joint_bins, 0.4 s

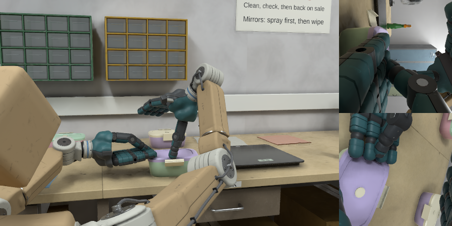R joints 84 61 57 -105 105 162, 727 -410 1039, 52 47 -71, 68 27 68, 156, tips 0 -105 176, 43 93 184, 14 93 184, -14 93 184, -43 93 184. L joints 92 -7 36 85 -53 116, 724 -343 982, 14 -99 -2, 1 -2 100, 0, tips 0 -10 181, 43 -19 197, 14 -20 197, -14 -19 197, -43 -19 197. Torso joints 219. Camera -391 -198 1245, 97 -21 -13, -21 -98 0

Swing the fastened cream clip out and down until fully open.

128 128 128 128 128 128 255 128 133 131 128 128 128 128 128 128 128 128 128 128 128 128 128 128 127 129 128 127 0 128 128 128 128 128 128 128 129 128 128 126 128 128 130 127 128
